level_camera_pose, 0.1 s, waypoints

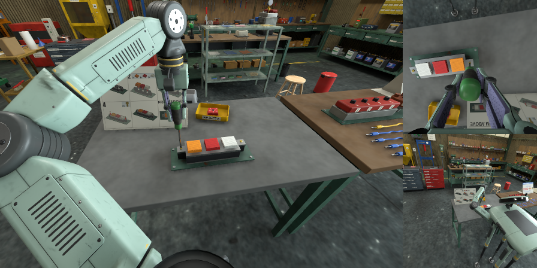R -80 275 431, -1 100 0, -100 -1 -2, 29. Base. Head -7 40. Camera 496, 0 64 77, 100 0 0
R480569358499600500400499498029 B500500500 E500500

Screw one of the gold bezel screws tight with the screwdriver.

R480568358499600500400499497026
